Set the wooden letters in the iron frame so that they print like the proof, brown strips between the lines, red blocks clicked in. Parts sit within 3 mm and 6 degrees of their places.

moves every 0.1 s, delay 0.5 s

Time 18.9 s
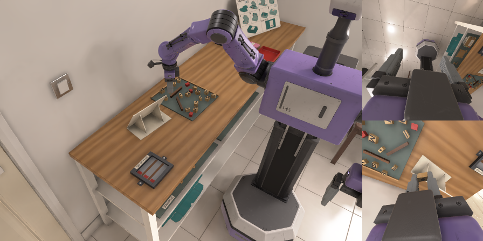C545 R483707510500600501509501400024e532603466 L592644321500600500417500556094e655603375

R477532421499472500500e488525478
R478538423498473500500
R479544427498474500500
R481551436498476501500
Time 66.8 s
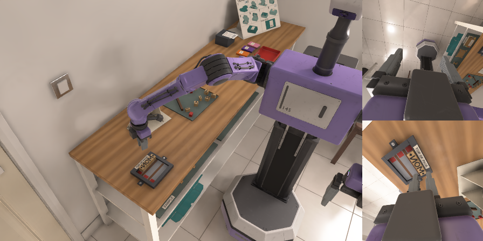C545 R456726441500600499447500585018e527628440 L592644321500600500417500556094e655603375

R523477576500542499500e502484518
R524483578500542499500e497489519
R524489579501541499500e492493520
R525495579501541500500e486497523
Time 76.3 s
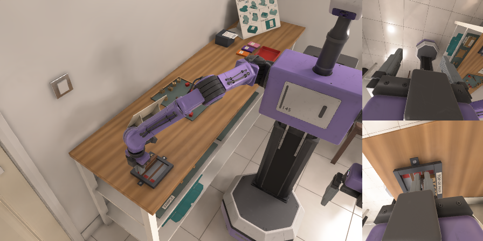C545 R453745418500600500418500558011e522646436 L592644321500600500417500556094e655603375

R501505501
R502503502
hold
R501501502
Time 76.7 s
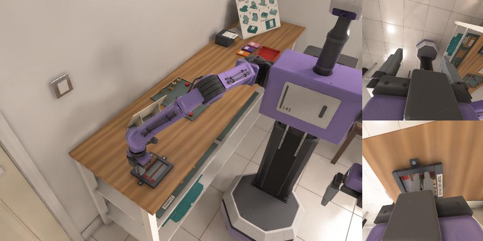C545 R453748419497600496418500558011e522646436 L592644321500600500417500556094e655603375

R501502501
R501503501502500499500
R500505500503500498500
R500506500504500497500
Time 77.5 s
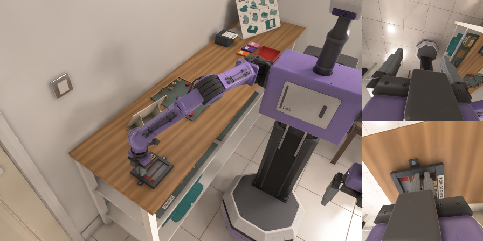C545 R453751419496600495418500558011e522646436 L592643321500600500417500556094e655603375

R499501501
R499500501
hold
hold
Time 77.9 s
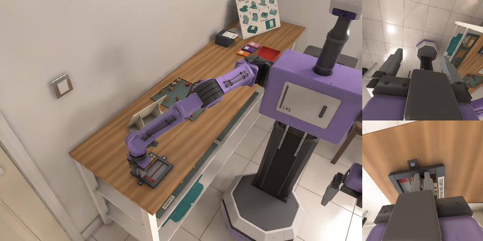C545 R453753419500600500418500558011e521650436 L592644321500600500417500556094e655603375

hold
R500500500500500500510
R500500500500500500504
hold
R501499499
R501495499
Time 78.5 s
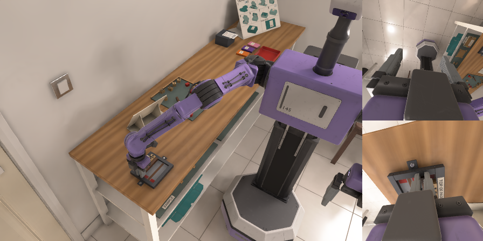C545 R453753419500600500418500558011e521652437 L593644321500600500417500556094e655603375

R501489500
R500476501
R501465504
R503458512500502500500e510466499
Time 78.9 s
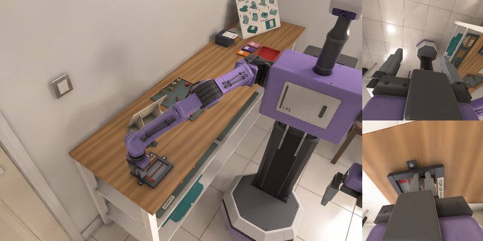C545 R453753419500600500419500558015e521652437 L592644321500600500417500556094e655603375

R506457523500505500517
R509456538500508500500
R512455551500511500500
R515455562501512499500e515452515
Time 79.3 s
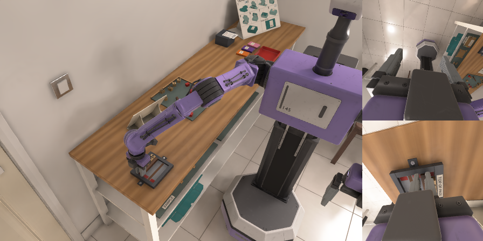C545 R453748419500600500418500558015e521649436 L592644321500600500417500556094e655603375

R516456567501513499500e515455517
R517458570500513499500e515459519
R518460572500513499500
R519464574500513499500
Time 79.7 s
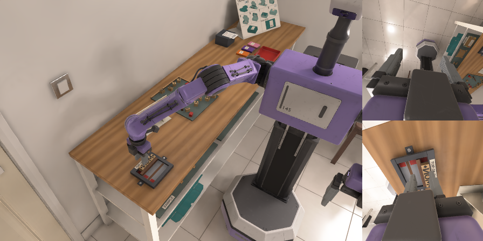C545 R455734428500600500422500563032e525636437 L593644321500600500417500556094e655603375

R519467576501513499500
R519472578501514500500e506476525
R519476579501514500500e503481525
R519481580501514500500e499485526
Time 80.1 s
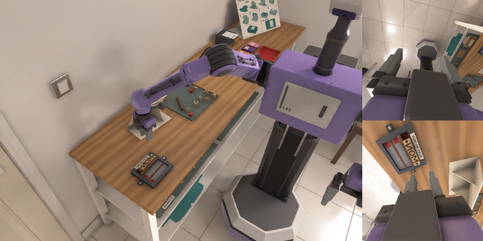C545 R460719450500600500432500573032e530620442 L592643321500600500417500556094e655603375

R519485581501513499500e495488529
R520491582501513499500e490492531
R520496583500513499500e487496533
R520502583500514500500e483499536
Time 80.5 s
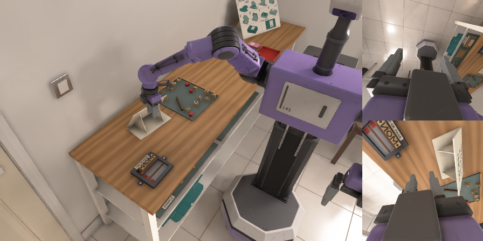C545 R466708475500600500444500583032e533609451 L592643321500600500417500556094e655603375

R520506583501514500500e480503540
R519512582501514500500e478507543
R519516581501513500500e477512546
R519522580501513500500
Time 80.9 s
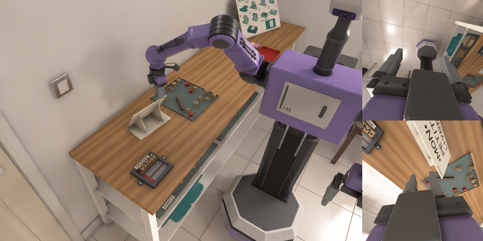C545 R472703501500600500458500591032e532604461 L593644321500600500417500556094e655603375

R519526579501513500500
R518531578501513500500
R518534577502514500500
R517538575502513500500e479542550
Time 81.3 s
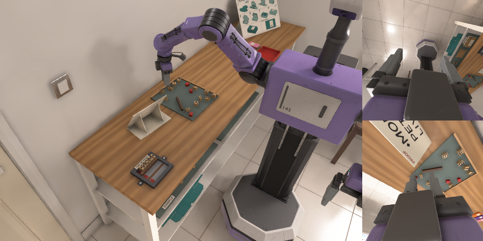C545 R479706529500600499473501596032e526605474 L593644321500600500417500556094e655603375

R517541573502513500500e479551547
R517544571501513500500e481560545
R516547568501513500500e489561547
R514552560501512500500e495563545
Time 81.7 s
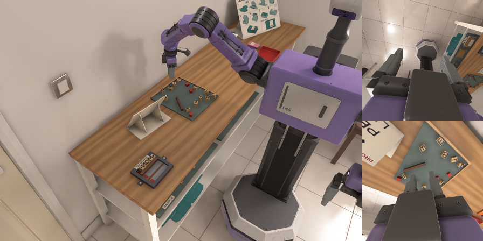C545 R485714554500600499487501599032e519611492 L592644321500600500417500556094e655603375

R512553549501510501500e499562538
R508541534502507501500e501547526
R505525521
R502511510
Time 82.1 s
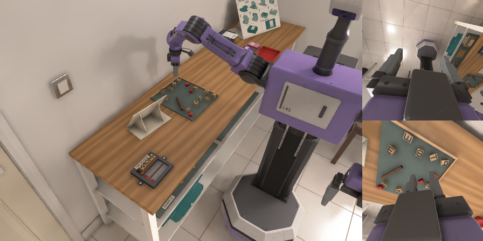C545 R490728578500600499503501600032e512626509 L592644321500600500417500556094e655603375

hold
hold
R500500501500500500500
hold
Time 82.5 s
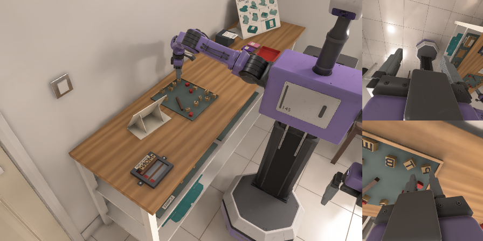C545 R494744593500600499514501599032e511646522 L592643321500600500417500556094e655603375

hold
hold
R500503500
R499507500500499500500
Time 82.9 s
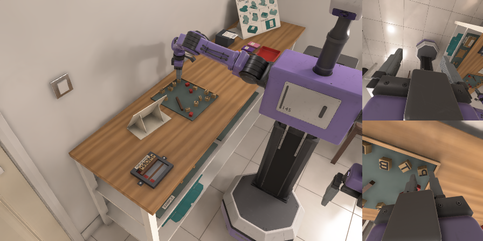C545 R494746595500600500514500599032e512649524 L593644321500600500417500556094e655603375

R499513500
R499515500500499500500
R500514501
R500510500
hold
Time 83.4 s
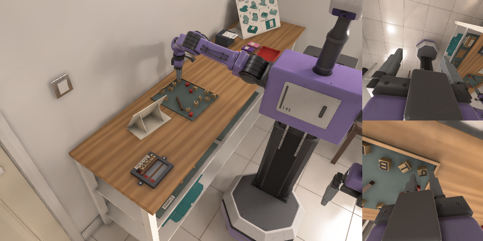C545 R494746595500600500514500599032e512649524 L592643321500600500417500556094e655603375

hold
hold
R500500500500500500487
hold
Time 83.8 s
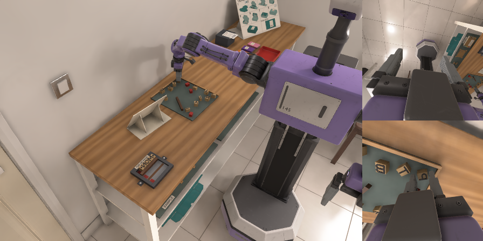C545 R494750595500600500513500599032e512652525 L592643321500600500417500556094e655603375

hold
hold
hold
hold
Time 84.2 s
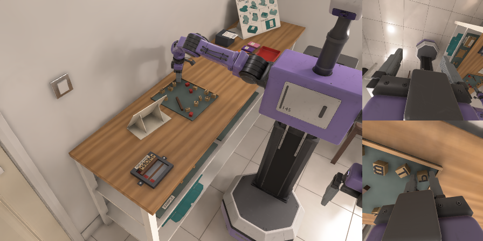C545 R494752595500600500513500599032e512653526 L592644321500600500417500556094e655603375

R500495500
R500489500
R500476499
R500465497500499500500
R499458489500497500500
R498456479500495500500
R495455465500492500500
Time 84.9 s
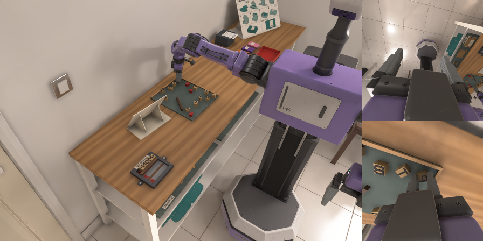C545 R494751595500600500513500599024e512653526 L592643321500600500417500556094e655603375

R493454452500489500500
R492453442499487499500
R491453435499486499500
R491455431499486499500
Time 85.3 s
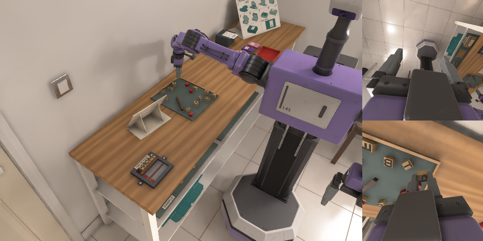C545 R494740593500600500511500599024e511647522 L592643321500600500417500556094e655603375

R491458429499486499500
R490462427499486499500
R490466425499485499500e522471438
R489471423499485500500e526477438
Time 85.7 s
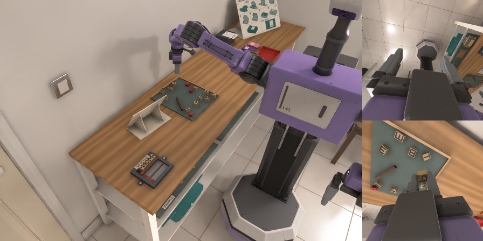C545 R491724578499600501499499600024e510631508 L592643321500600500417500556094e655603375

R489477421499485500500e529482440
R489483419499486499500e531486444
R489488418499486499500e532490448
R489494418499486499500e532494452
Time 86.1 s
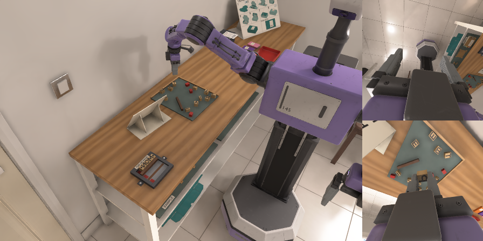C545 R488710554500600501483499599024e514616488 L592643321500600500417500556094e655603375

R489500418499486500500e531498456
R489507418499485500500e528502461
R488514419499485500500e525506465
R488520420499486500500e520510469
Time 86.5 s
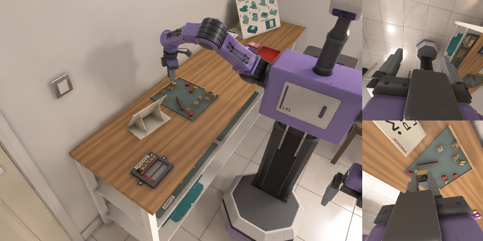C545 R484703528500600501467499594024e523610467 L592644321500600500417500556094e655603375

R488525422499486500500e515513472
R489530423499486500500e511516474
R489535425499485500500e506519476
R490540427499486500500e502523478
